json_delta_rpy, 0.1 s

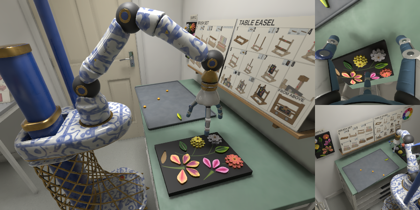R 541 -190 88, -1 0 -100, 62 -78 0, 142, tips 0 -80 147, 69 40 147, -69 40 147. Base. Camera 260 -673 470, 14 86 -49, 98 -20 -6

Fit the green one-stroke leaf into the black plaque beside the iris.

{}
